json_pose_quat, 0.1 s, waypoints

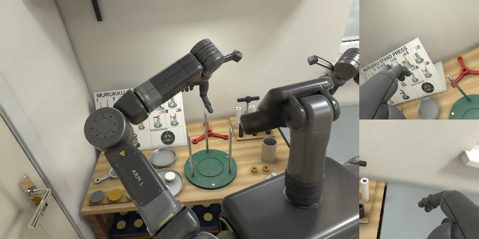R 424 -442 250, 11 23 -97, 72 -69 -8, 96, tips 15 -12 123, 24 105 124, 6 106 125, -10 40 67, -22 39 60. L 482 14 359, 0 0 -100, -100 0 0, 96, tips 15 36 107, 21 -130 107, 4 -131 108, -13 -131 104, -30 -124 85. Base. Camera -173 287 794, 78 -23 -58, -36 -93 -11
{"right": {"position": [0.424, -0.442, 0.250], "rotation": [0.086, -0.915, -0.383, -0.097], "gripper": 0.096, "thumb": [0.015, -0.012, 0.123], "index": [0.024, 0.105, 0.124], "middle": [0.006, 0.106, 0.125], "ring": [-0.010, 0.040, 0.067], "little": [-0.022, 0.039, 0.060]}, "left": {"position": [0.482, 0.014, 0.359], "rotation": [0.000, 0.707, -0.707, -0.001], "gripper": 0.096, "thumb": [0.015, 0.036, 0.107], "index": [0.021, -0.130, 0.107], "middle": [0.004, -0.131, 0.108], "ring": [-0.013, -0.131, 0.104], "little": [-0.030, -0.124, 0.085]}, "base": [0.000, 0.000, 0.000]}

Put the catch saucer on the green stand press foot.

{"right": {"position": [0.469, -0.438, 0.220], "rotation": [0.074, -0.948, -0.272, -0.149], "middle": [0.005, 0.106, 0.125], "ring": [-0.010, 0.040, 0.066], "little": [-0.021, 0.039, 0.060]}, "left": {"position": [0.482, 0.013, 0.359], "thumb": [0.015, 0.036, 0.106], "ring": [-0.013, -0.130, 0.105], "little": [-0.030, -0.125, 0.083]}, "base": [0.000, -0.001, 0.000]}
